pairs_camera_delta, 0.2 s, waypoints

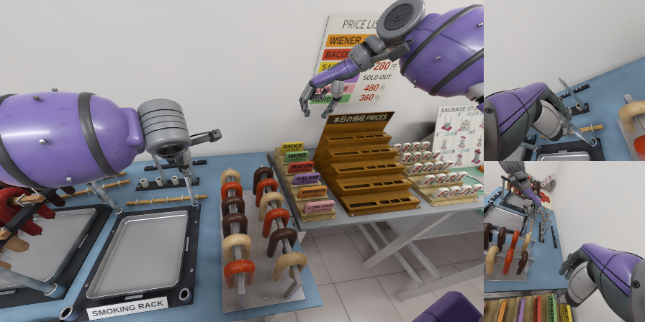R 217 -142 472, 0 76 65, -92 -25 30, 30, tips 15 24 124, 24 70 125, 7 69 125, -10 40 66. L -162 25 459, -4 74 67, 45 61 -65, 5, tips 15 -36 123, 23 -54 125, 6 -56 125, -11 -43 56. Base. Camera 1311, 0 -76 -64

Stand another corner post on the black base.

R: position x=+0 y=+0 z=+0 grip=+1 thumb thumb_x=+0 thumb_y=+1 thumb_z=+0 index index_x=+0 index_y=+0 index_z=+0 middle middle_x=+0 middle_y=+0 middle_z=+0 ring ring_x=+0 ring_y=+0 ring_z=+0 | L: position x=+0 y=+5 z=+4 grip=-5 thumb thumb_x=+0 thumb_y=-15 thumb_z=-6 index index_x=-2 index_y=+7 index_z=-3 middle middle_x=-1 middle_y=+8 middle_z=-4 ring ring_x=+0 ring_y=+0 ring_z=+0 | base forward=+0 left=+0 turn_left=+0.0
